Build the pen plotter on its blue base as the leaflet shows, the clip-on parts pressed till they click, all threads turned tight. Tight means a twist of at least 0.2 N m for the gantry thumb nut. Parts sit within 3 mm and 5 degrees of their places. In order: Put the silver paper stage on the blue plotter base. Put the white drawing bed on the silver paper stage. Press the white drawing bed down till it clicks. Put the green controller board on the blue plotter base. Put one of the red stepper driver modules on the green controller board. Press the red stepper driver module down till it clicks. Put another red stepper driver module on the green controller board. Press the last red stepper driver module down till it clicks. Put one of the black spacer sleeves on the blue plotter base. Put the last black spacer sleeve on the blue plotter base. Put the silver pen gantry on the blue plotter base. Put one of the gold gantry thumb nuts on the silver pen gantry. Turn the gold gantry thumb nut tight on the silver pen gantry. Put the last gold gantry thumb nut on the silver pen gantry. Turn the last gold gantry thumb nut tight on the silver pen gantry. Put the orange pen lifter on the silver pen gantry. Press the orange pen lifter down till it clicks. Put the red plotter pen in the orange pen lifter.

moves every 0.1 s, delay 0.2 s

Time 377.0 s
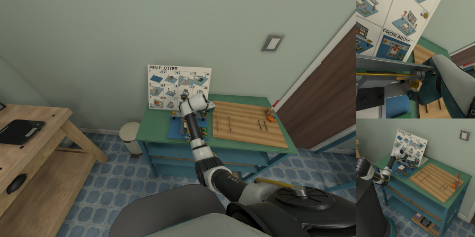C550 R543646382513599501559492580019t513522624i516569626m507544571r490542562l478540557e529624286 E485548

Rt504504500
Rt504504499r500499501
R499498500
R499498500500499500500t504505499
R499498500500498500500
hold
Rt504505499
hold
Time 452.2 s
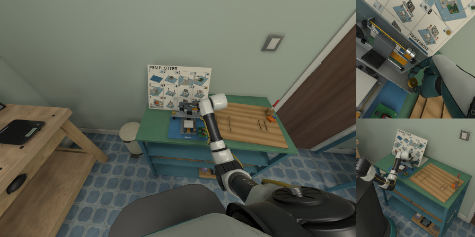C550 R543646382501600500503500600000t501538624i529560624m506545569r490542562l479541556e548626283 E485548

Rt509492500i491507500
Rt513493500i487506500
Rt499500500i501500500
Rt499500501i501499501m500499502r500499501l500499501
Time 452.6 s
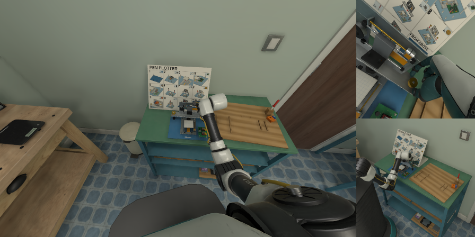C550 R543646382501600500503500600012t506530624i525568624m506545569r490542562l479541556e548626283 E485548

Rt504497500i497499501m500499504r500500502l500498503
Rt509495500i490500501m500499504
Rm500499503r500500502
R499497499502500501500t503498500i497500500
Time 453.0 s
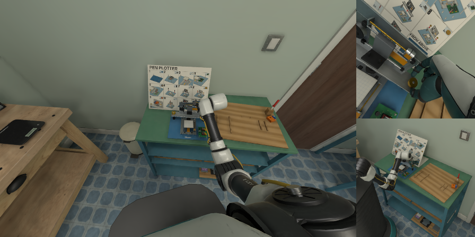C550 R543646382501600500503500600014t510527625i521569625m506544572r490541563l478539558e548626283 E485548

R499496498503500501500i499500500
R499497498r500499501
R499498499
hold
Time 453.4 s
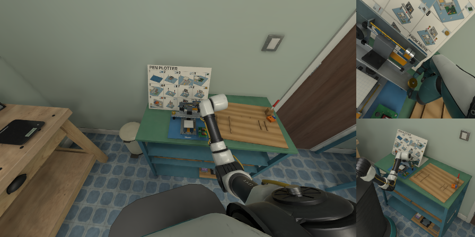C550 R543646382500600502503498600017t515524624i515569625m506543574r490541565l478539559e549626282 E485548

hold
R499499499t500506500i500495500
R499500499
Ri500495500
Rt500500499i500495500
